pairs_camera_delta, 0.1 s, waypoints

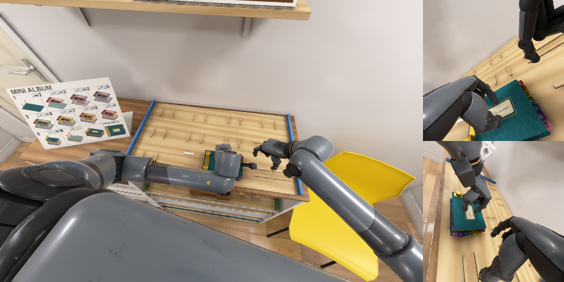R 220 78 654, 2 56 83, -60 -65 46, 47, tips 17 3 123, 27 89 125, 6 44 75, -13 40 67. L 60 90 705, -1 57 82, 5 82 -57, 13, tips 17 -26 123, 25 -67 125, 6 -44 75, -13 -40 66. Base. Head 19 56. Camera 705, 0 -56 -83

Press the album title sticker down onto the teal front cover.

R: position x=-1 y=+0 z=+0 grip=-1 thumb thumb_x=+0 thumb_y=+1 thumb_z=-2 index index_x=+0 index_y=-1 index_z=+0 middle middle_x=+0 middle_y=+0 middle_z=+0 ring ring_x=+0 ring_y=+0 ring_z=+0 | L: position x=-3 y=+6 z=-10 rotation rx=+0.5 ry=-0.3 rz=-0.4 thumb thumb_x=+0 thumb_y=+0 thumb_z=+0 index index_x=+0 index_y=+0 index_z=+0 middle middle_x=+0 middle_y=+0 middle_z=-1 ring ring_x=+0 ring_y=+0 ring_z=-1 | base forward=+0 left=+0 turn_left=+0.0 | head pan=+0.2 tilt=-0.1
